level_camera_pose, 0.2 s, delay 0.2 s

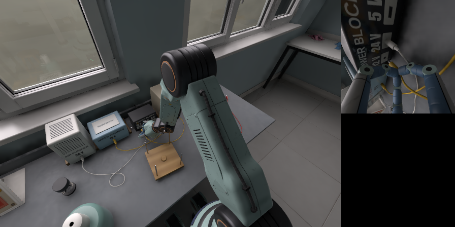R -159 685 478, -59 75 31, 25 53 -81, 2, tips 0 -7 129, 9 3 132, -9 3 132. Base. Camera 720, 0 74 68, 100 0 0
R460671369441575531525553419002t500500500i500500500m500500500 B500500500

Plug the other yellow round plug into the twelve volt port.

R459671372440573533524556421000t500501500i493498495m508497495
